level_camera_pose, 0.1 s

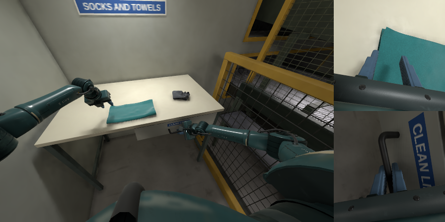R 83 598 493, -50 71 49, -20 -65 74, 12. L -358 402 534, -2 86 51, 96 -13 25, 43. Base. Head -15 40. Camera 1312, 0 64 77, 100 0 0
R521649373450571549480435574012 L410600384498586551596487525043 B500500500 E500500

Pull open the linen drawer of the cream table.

R521649373450571549480435574010
